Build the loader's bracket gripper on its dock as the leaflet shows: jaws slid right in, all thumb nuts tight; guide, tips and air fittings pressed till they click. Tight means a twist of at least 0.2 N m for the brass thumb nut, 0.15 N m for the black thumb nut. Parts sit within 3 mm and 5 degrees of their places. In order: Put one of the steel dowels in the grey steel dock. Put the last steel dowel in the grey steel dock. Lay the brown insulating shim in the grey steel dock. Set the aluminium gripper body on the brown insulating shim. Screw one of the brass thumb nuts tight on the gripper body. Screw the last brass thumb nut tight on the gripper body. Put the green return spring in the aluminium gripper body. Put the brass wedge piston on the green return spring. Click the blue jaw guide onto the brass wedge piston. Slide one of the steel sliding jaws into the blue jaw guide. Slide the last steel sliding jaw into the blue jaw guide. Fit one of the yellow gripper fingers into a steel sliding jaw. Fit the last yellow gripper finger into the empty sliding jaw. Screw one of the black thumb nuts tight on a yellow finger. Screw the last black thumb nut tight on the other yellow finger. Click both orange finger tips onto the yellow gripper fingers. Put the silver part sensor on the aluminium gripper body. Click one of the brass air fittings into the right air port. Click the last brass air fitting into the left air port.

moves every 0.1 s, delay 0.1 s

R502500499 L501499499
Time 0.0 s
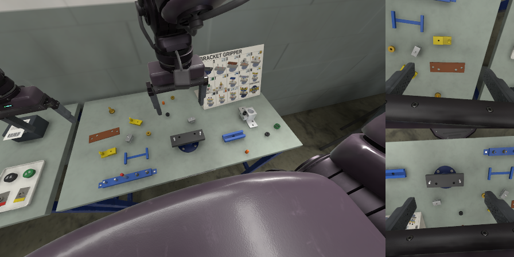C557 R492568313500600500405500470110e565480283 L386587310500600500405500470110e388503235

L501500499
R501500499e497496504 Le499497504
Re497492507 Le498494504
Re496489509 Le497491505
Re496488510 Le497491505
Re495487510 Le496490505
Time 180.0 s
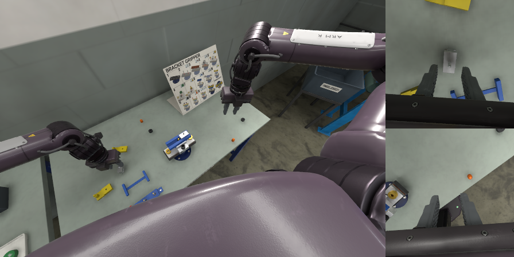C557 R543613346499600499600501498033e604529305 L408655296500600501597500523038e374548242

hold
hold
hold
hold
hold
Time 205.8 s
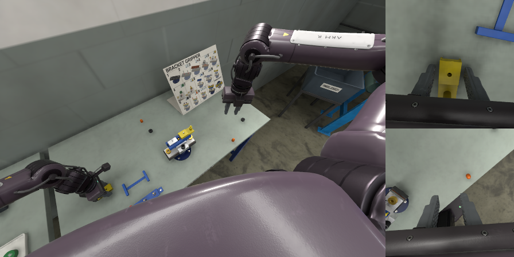C557 R544613346500600499600500496033e603529306 L399667272500600500568500427045e371552219

L500499500500500500460
L500499500500500500460
hold
L501499499
hold
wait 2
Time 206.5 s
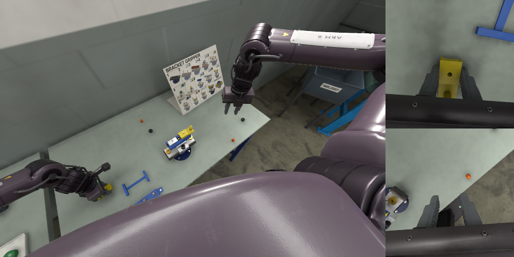C557 R544613346500600499600500496033e603529306 L399667272500600500568500427031e371552219

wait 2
L500498499
L501495499
L504486501
L508476503
L520472508500501500500
L532472514
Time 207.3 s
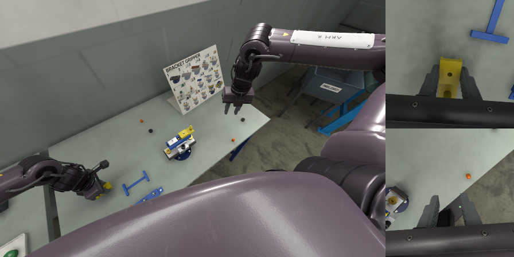C557 R544613346500600500600500496033e604529306 L403658274501600501568500426031e371551219

L538474517500501501500
L541476519500502501500
L542477519499502500500
L542477519
L542477518500501500500
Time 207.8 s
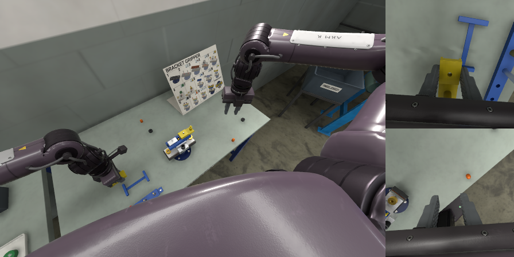C557 R544613346500600499600500496033e603529306 L428644286500600500566500425031e374549240

Re498500502 L542478518500502500500e519485548
L542478519e524475549
L542477519500501500500e529474546
L542477519500502499500e531474539
L541477518e534472534
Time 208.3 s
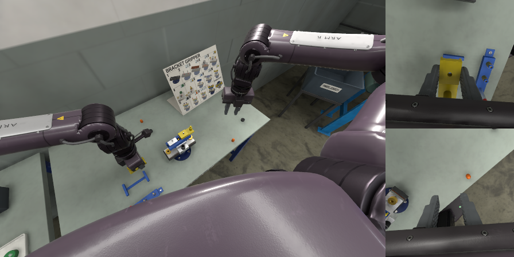C557 R543613345500600499600500496033e603529305 L451631297500600500563500423031e387536266

L541477518501501500500e538470531
L541478518501502500500e537476527
L540478518e536485523
L538481517500501499500
L530491514500501500500
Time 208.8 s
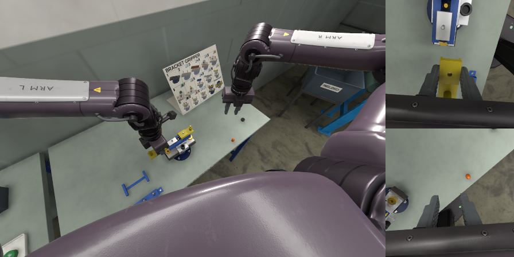C557 R543613345500600499600500496033e603529306 L471621306500600500562500421031e407525280

L520500509500501500500
L510503504
L502503500
hold
hold
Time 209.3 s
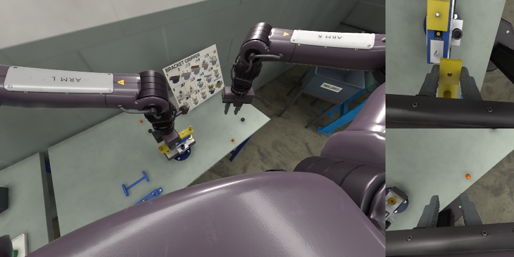C557 R543613345500600499600500496033e603529305 L477622309500600500561500421031e413526283

hold
hold
hold
hold
L498499498
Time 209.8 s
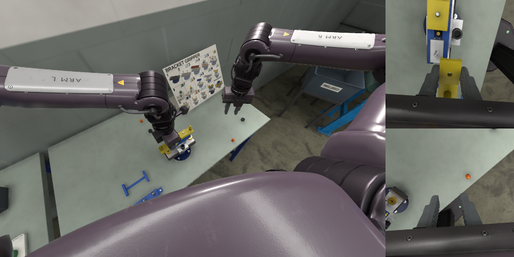C557 R543613345500600499600500496033e603529305 L477622309500600500561500421031e413526283

hold
hold
hold
L499500508
L500501517
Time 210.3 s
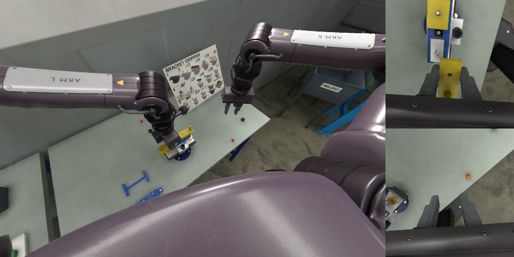C557 R543613345500600499600500496033e603529306 L476622311500600500561500421031e413526284

L500503518
L500505514501501499500
L500505507
L499504501
L499503498
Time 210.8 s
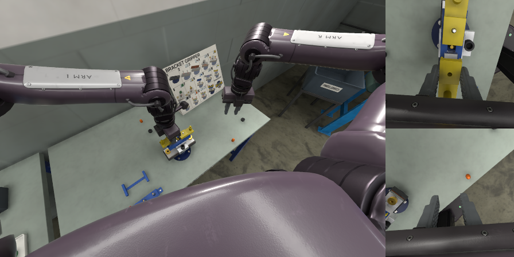C557 R543613345500600499600500496033e603529305 L477625317501600500560500420031e415528285

L499504498
L500504499
L500504499
hold
hold
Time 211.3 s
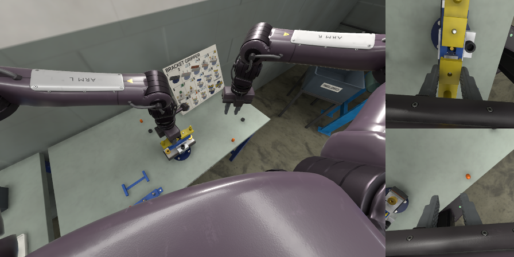C557 R543613345500600499600500496033e603529305 L477627317501600500560500420031e415529285

hold
hold
L499503499
L499507499
L499508499
L500507499500500500500
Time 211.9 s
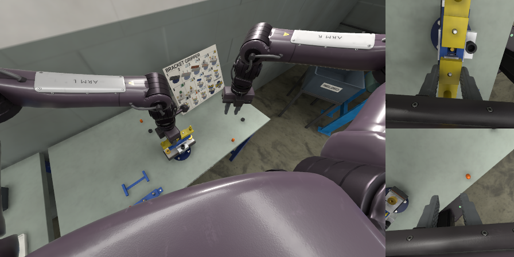C557 R543613345500600499600500496033e603529305 L477629317501600500560500420031e415530286

hold
hold
hold
L499502498500499500500
L500499498501498500500
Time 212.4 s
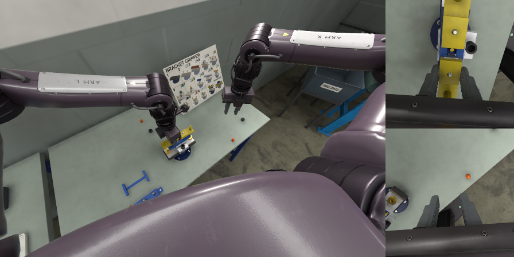C557 R543613346500600499600500496033e603529306 L477629317500600500561500421031e416531286

hold
L499501498
L499503498
L499504498
hold
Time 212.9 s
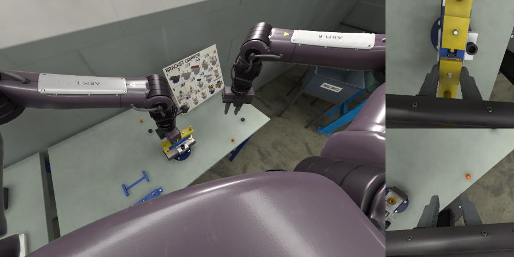C557 R543613345500600499600500496033e603529305 L477630317500600501562500421031e416531286

hold
L500501499500500500510
hold
hold
hold
hold
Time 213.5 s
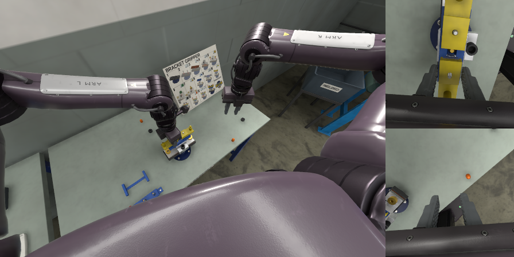C557 R543613345500600499600500496033e603529306 L477631317500600500562500421041e416531287

L499499498
hold
hold
hold
L499487499
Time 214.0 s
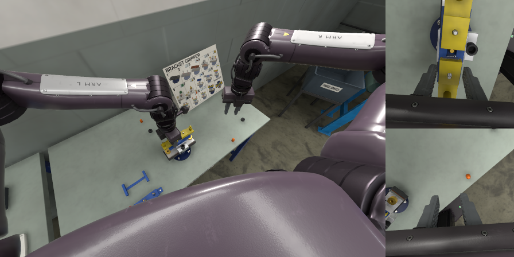C557 R543613345500600499600500496033e603529305 L477631317500600500562500421041e416531286

L498476500500498500500
L492475504500490500500
L485480510500480500496e495487494
L480489516500472500500e495492495
L477498519500468500500
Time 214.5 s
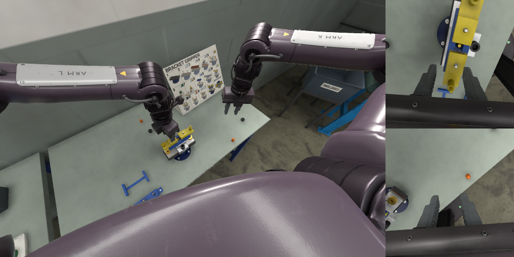C557 R543613345500600499600500496033e603529306 L472620321500600501577500436041e413526283

L476508519499467500500
L476514519500467500500
L476521519501466500500
L476526519501466500500
L476528518500467500500
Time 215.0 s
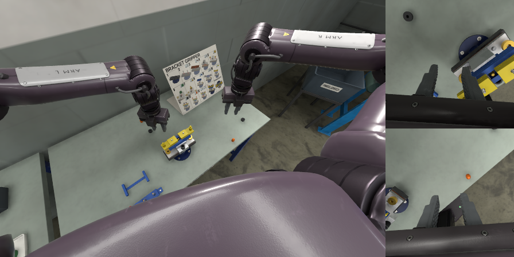C557 R543613345500600499600500496033e603529305 L459628332500600500600500496037e409535284

L476529519500467500500
L477529519500467500500
L477529519501467500500
L476529519501467500500
L476528518500467500500
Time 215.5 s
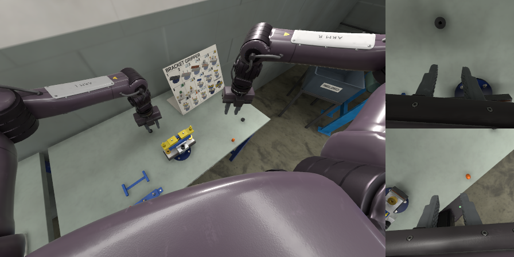C557 R543613345500600499600500496033e603529305 L447644343501600500582500557037e410548285

L478527517500468501500
L480525516501472501500
L485520512501479500500
L490515507501485500500
L495509503
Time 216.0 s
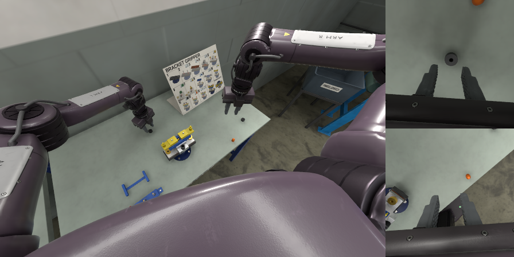C557 R543613345500600499600500496033e603529305 L436658352500600499543500590037e416559287

L498504500500498500500
hold
L500500498
hold
hold
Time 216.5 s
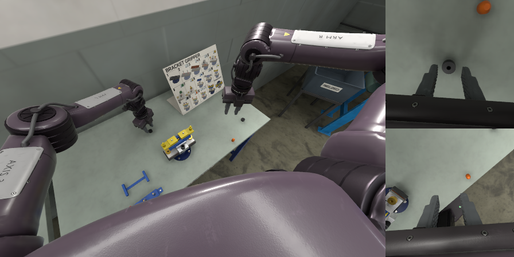C557 R543613345500600499600500496033e603529305 L435660353500600499539500592037e417560288

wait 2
L500499497
L500498497
hold
L499499498
hold
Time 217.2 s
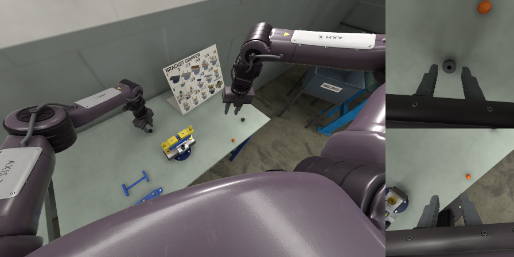C557 R543613345500600499600500496033e603529305 L435660353500600499539500592037e417560288

hold
L500505497501500500500
L501510497
L500512497
L500511498501501500500
L499507498
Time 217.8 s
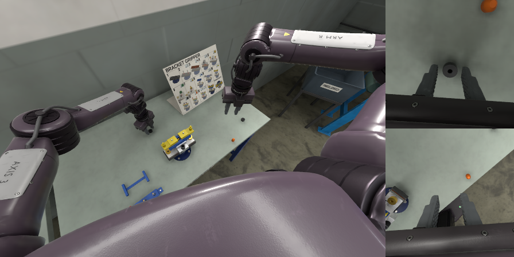C557 R543613345500600499600500496033e603529305 L436666353500600501540499592037e418563287

L499504498
hold
hold
L500499498500500500462
hold
hold
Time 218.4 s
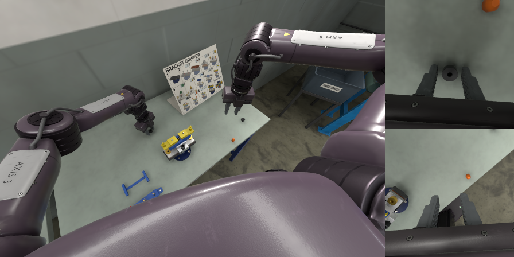C557 R543613345500600499600500496033e603529305 L436667353500600501540499592037e418564287

hold
hold
hold
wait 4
L499498498
L500495498
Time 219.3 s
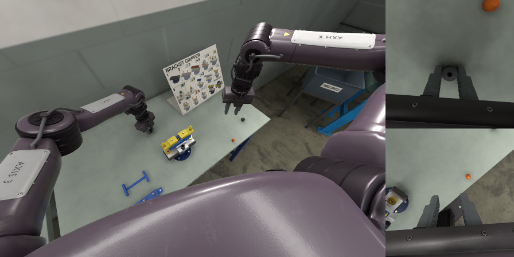C557 R543613345500600499600500496033e603529305 L436667353500600501540499592023e418564287

L501486497500498500500e499491501
L503477494500494500500e493486500
L509471488500487500500
L516468483500479500500
L521467481500473500500e490486497
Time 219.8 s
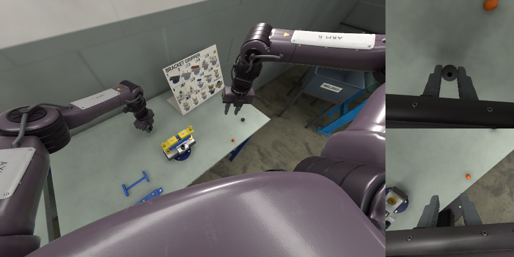C557 R543613345500600499600500496033e603529305 L440654349500600501521499598023e411557285

L524468479499469499500e494479498
L526469477499468499500e497475499
L526470476499467500500e499473501
L525470476499467500500e503472501
L525470477500467499500e506471501
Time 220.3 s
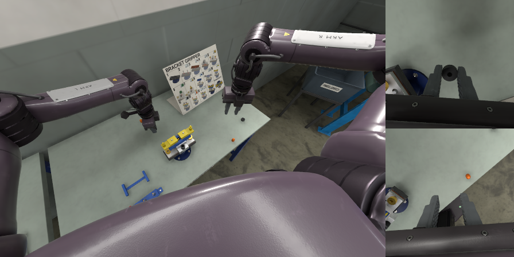C557 R543613345500600499600500496033e603529305 L454637337499600501461499592023e408543284

L525471477500467499500e508468500
L525470477499467499500e509468499
L526471477499467499500e510474499
L526475477500467500500e512478500
L524480478500469500500e511485501
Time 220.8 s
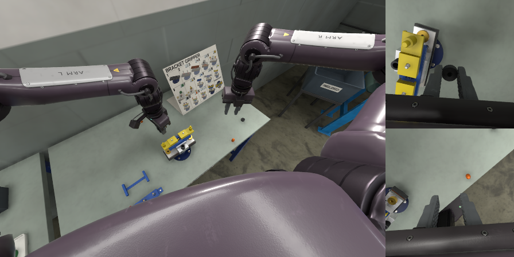C557 R543613345500600499600500496033e603529305 L467623326500600501417499556023e412527283

L521485480500471499500e510486500
L516492484499477499500e509491501
L511496489500484500500
L506500493500491500500
L502502497
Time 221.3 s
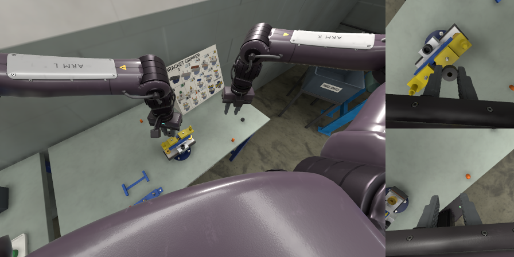C557 R543613345500600499600500496033e603529306 L477618318499600501401499517023e416524284

L499502499
hold
hold
hold
L500504497500506500500
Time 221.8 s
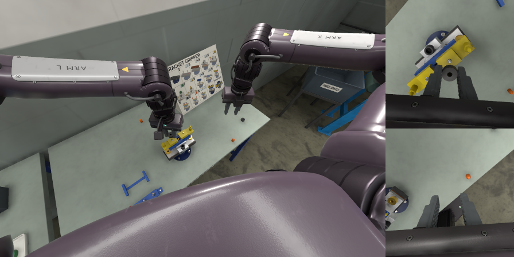C557 R543613345500600499600500496033e603529305 L477618318500600501401500515023e416524284

L500508496500512500500
L499509497500512500500
L499507497500510500500
L499506498500506500500
L499504498
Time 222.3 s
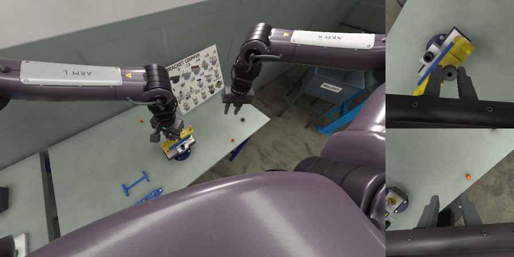C557 R543613345500600499600500496033e603529305 L477623317499600500406499533023e416525285

L500503498
L500504498
L499505499
L499505499
hold
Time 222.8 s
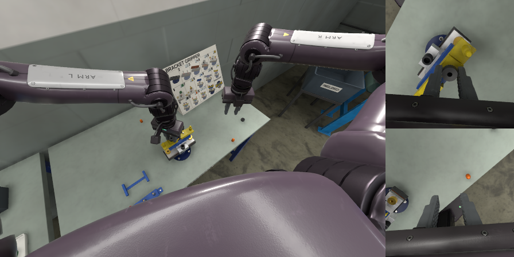C557 R543613345500600499600500496033e603529306 L477625317499600500406499533023e417527286

hold
L500501499500523500500e503492499
L500501499500547500500
L500501499501554500500
L500501499501555500500e508487498
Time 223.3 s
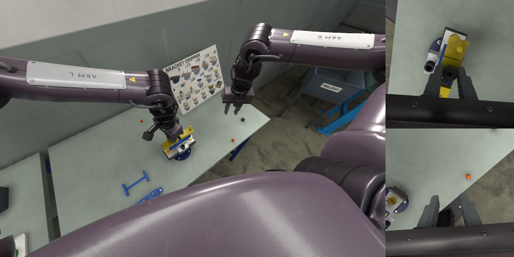C557 R543613345500600499600500496033e603529306 L477625318500600500437499578023e418523285

L500501499500555500500
L500501499501555500500e509485497
L500501498501555499500
L500501498500555500500e511486497
L500501499500555500500
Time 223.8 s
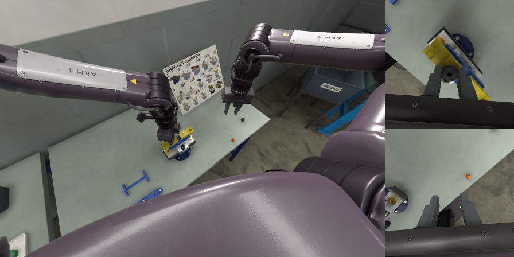C557 R543613346500600499600500496033e603529306 L477626317500600500536500593023e424514283

L500501498501555500500
L500501498501555499500e513486495
L500501498500555500500
L500501498500556500500
L499501498500556500500
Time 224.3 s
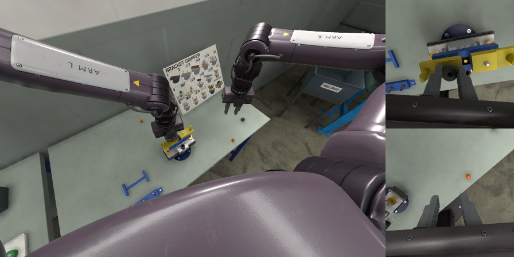C557 R543613345500600499600500496033e603529306 L477625317500600500599500516023e430506280

L499501498500555500500e508495499
L499501498500555500500e500501501
L499501498500555499500e501501501
L499501498500555500500e502500501
L499501498501555500500e502502502
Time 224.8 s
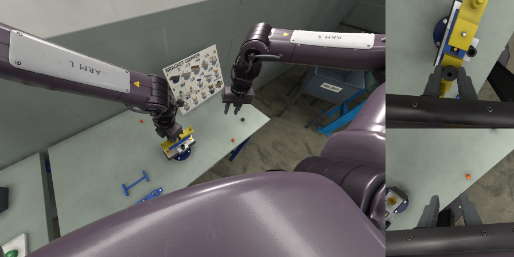C557 R543613345500600499600500496033e603529306 L477626317500600500555500416023e432505280

L499501498500555500500e502501501
L499500498500555500500e502502502
L499500498500555500500e501502502
L499500498500555500500e502502501
L499500498500551500500e501503502
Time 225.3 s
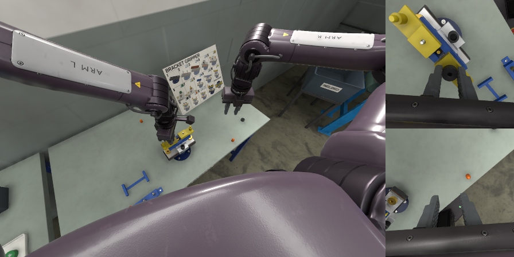C557 R543613345500600499600500496033e603529306 L477625317500600500464500407023e433504279

L499500498500531500500
L499500498500510500500
hold
hold
L499500498500500500510
L499500498500500500507
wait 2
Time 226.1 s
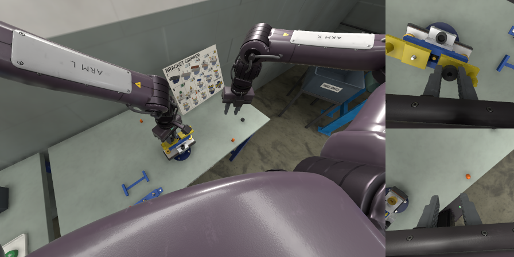C557 R543613345500600499600500496033e603529305 L477626317500600500440500420023e433504279

hold
hold
L500500500500488500500
L500500499500465500500
L500499499500450500500
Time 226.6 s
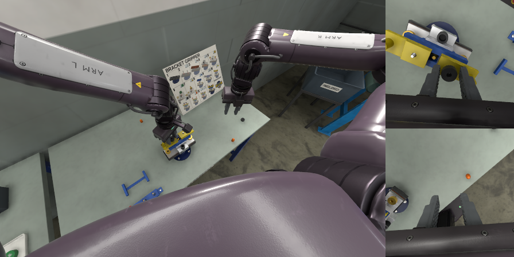C557 R543613345500600499600500496033e603529306 L477626317500600499462499408030e431507281

L499499499500447500500
L499499498500446500500
L499500498501446500500
L499500499500446500500
L500499499500445500500e491514504
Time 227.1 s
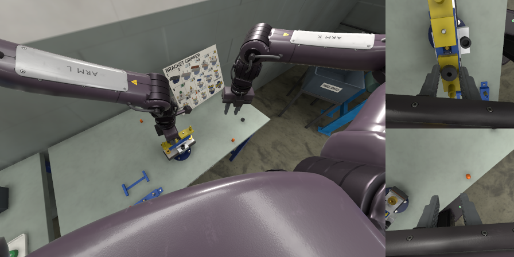C557 R543613345500600499600500496033e603529306 L477626317501600499560499420030e423515283

L500499499500445500500
L500500498500446500500
L499500498500446500500
L499499499500446500500e493513503
L499499499500446500500
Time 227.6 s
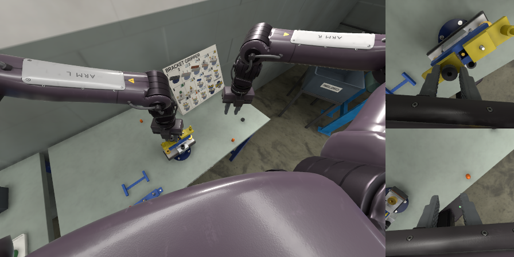C557 R543613345500600499600500496033e603529305 L477626317501600500599499512030e418523285

L499500498500446500500
L500500498500446500500
L500499499500446500500e497512502
L499499499500446500500e501502501
L499500499500446500500e502500501
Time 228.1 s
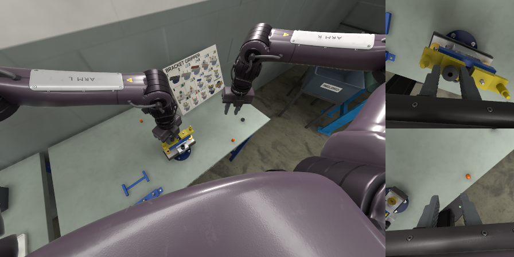C557 R543613345500600499600500496033e603529305 L477626317501600500539499592030e415529285

L500500498500446500500e503498501
L500500498500446500500e502501501
L499499499500446500500e501498500
L499499498500445500500e502501501
L499499498500445500500e501502501
